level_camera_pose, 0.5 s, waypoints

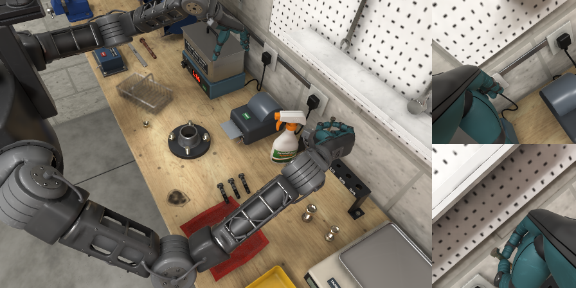R 311 604 557, 6 27 96, 100 0 -6, 0, tips 18 36 106, 19 53 108, 6 45 63, -10 38 59. L 52 584 845, 0 100 0, -88 0 -48, 96, tips 15 12 123, 21 -106 124, 4 -106 125, -13 -107 122. Base. Camera 865, 1 78 63, 100 -1 0
R578651389506527596600500494000t500500500i500500500m500500500r500500500 L513646461500600500412500452096t500500500i500500500m500500500r500500500 B500500500

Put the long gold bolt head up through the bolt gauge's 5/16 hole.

R584654403506525597600500494000t501507497i501493496r500501500 B501500500
